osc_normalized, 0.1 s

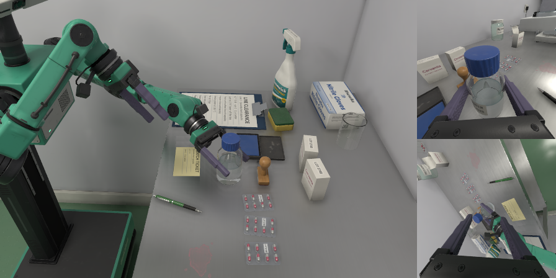R 493 -229 230, 62 -7 -78, -62 58 -53, 66. L 688 -207 64, 71 -62 -34, -66 -75 -1, 69. Camera 646 -865 676, -4 78 -62, 100 5 0

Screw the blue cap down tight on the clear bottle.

[0.000, 0.000, 0.000, 0.000, 0.000, 0.000, -0.64, 0.000, 0.000, 0.000, -0.001, 0.003, 0.010, -0.47]
